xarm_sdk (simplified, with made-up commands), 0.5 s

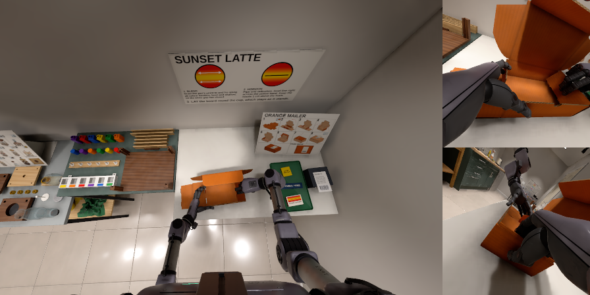R 302 -123 47, -3 31 -95, -12 94 32, 25, tips 15 28 124, 22 68 125, 5 68 125, -12 42 61, -27 38 57. L 241 66 52, 17 -79 -59, -96 -26 6, 96, tips 22 -14 127, 29 -133 103, 5 -137 104, -19 -133 102, -45 -125 81. Base. Camera 216 -1 976, 36 -1 -93, -2 -100 0
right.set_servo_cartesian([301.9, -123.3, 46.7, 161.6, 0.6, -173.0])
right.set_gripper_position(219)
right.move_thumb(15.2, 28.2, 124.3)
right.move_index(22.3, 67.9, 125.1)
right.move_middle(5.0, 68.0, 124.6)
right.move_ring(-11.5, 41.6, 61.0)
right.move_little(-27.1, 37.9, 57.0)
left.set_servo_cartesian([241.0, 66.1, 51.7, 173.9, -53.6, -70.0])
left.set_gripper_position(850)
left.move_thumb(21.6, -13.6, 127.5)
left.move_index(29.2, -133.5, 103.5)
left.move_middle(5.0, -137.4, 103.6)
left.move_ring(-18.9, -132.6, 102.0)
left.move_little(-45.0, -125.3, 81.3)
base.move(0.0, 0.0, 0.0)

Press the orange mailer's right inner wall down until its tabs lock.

right.set_servo_cartesian([299.1, -123.2, 34.1, 150.2, 0.0, -173.3])
right.set_gripper_position(81)
right.move_thumb(16.0, 35.3, 122.5)
right.move_index(22.4, 62.5, 124.2)
right.move_middle(5.0, 65.4, 123.9)
right.move_ring(-11.4, 40.6, 62.8)
right.move_little(-27.1, 37.9, 56.0)
left.set_servo_cartesian([238.6, 64.2, 44.5, 169.1, -53.9, -66.3])
left.set_gripper_position(813)
left.move_thumb(21.6, -30.6, 127.2)
left.move_index(29.1, -129.9, 105.1)
left.move_middle(5.0, -119.0, 113.0)
left.move_ring(-18.6, -132.8, 101.9)
left.move_little(-45.1, -125.5, 81.5)
base.move(0.0, 0.1, 0.0)
